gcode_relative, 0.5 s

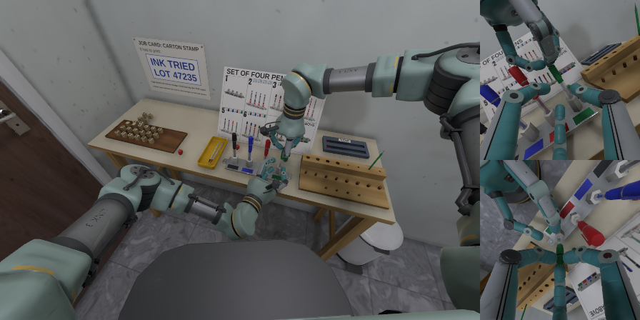R 549 -178 131, 0 0 -100, 99 -17 0, 12, tips 0 -14 132, 12 7 132, -12 7 132. L 514 -148 84, 82 -57 1, -57 -82 0, 37, tips 0 26 147, 23 -13 147, -23 -13 147. Base. Camera 105 -5 594, 66 -3 -75, -5 -100 0

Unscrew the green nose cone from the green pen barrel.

T1 G91 G1 X-0.2 Y0.1 Z10.3 A0.0 B0.1 C-50.5 S13.8
T1 M100 (thumb) 0.0 -0.9 0.0
T1 M100 (index) 1.1 1.3 0.1
T1 M100 (middle) -1.1 1.1 0.2
T2 G91 G1 X0.0 Y0.0 Z0.0 A0.0 B0.0 C0.0 S37.0
